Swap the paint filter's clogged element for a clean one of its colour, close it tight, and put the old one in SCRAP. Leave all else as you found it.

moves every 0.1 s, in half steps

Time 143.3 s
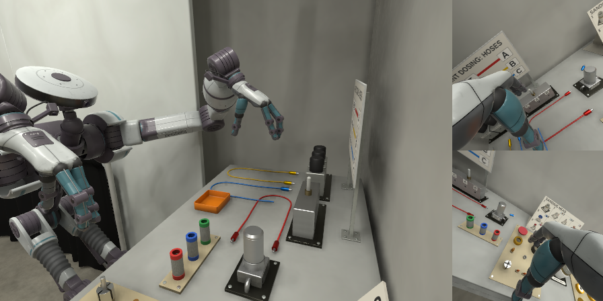C516 R420559360499600500588501453119t521486652i530630654m506630655e309559322 L523543450501600500411501547119t522514652i530370654m506370654e481548560

hold
B504499500
B515495500
B529491500
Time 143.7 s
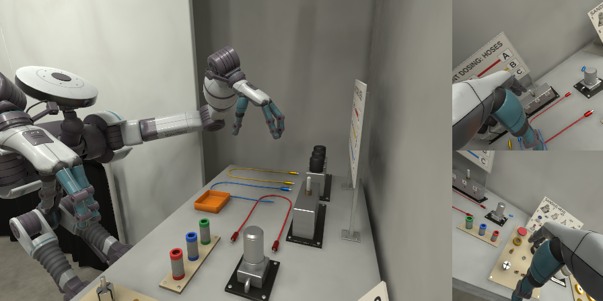C516 R422558358500600500588500453119t521486652i530630654m506630655e311559321 L525542449501600499411501547119t522514652i530370654m506370654e483548559

B544486500
B554483500
B561481500
B561481500
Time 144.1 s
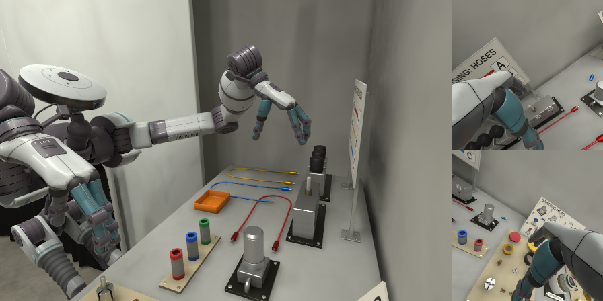C516 R439559341499600500588501453119t521486652i530630654m506630655e325559306 L542543432501600500412501547119t522514652i530370654m506370654e497548544

B558482500
B550485500
B538488500
B524493500
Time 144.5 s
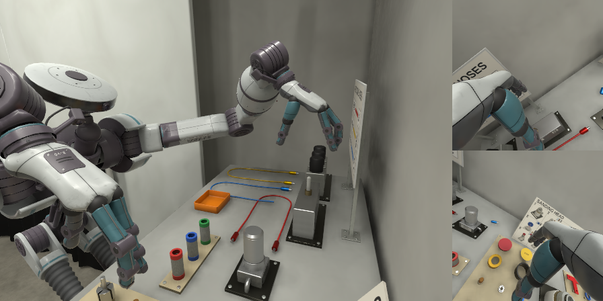C516 R454560327499600500588501453119t521486652i530630654m506630655e341559291 L556544417500600500412500547119t522514652i530370654m506370654e513548528

hold
hold
hold
hold
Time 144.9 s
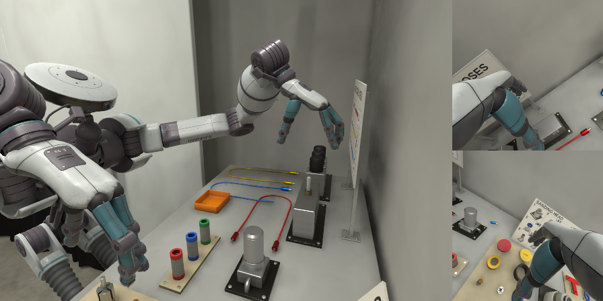C516 R453558328500600500588500453119t521486652i530630654m506630655e342558289 L556542418501600500411501547119t522514652i530370654m506370654e514548527

hold
hold
hold
hold
